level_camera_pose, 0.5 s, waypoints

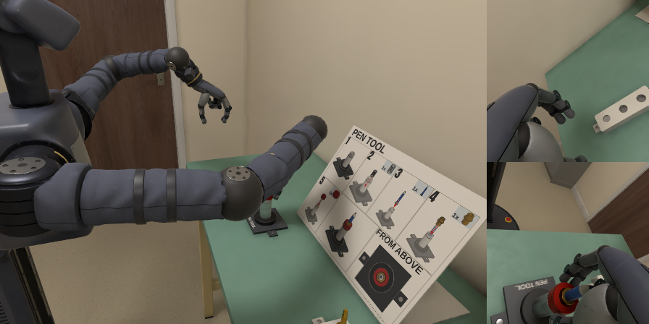R 65 467 791, -1 100 0, -89 -1 47, 40, tips 15 19 124, 24 74 126, 6 74 125, -10 40 66, -22 39 60. L -95 348 1066, 0 100 0, -95 0 -30, 50, tips 15 -14 124, 24 -79 126, 6 -79 125, -10 -40 66, -21 -39 59. Base. Camera 564, 0 43 90, 100 -1 0
R516617448499600500411499547040t500500500i500500500m500500500r500500500l500500500 L476587516500600500405500470050t500500500i500500500m500500500r500500500l500500500 B500500500

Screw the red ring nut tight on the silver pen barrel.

R516617448500600500427500568019t501512498i499490498m500492498r500500498l501500500 L476587517t500500499m500500501r500500499
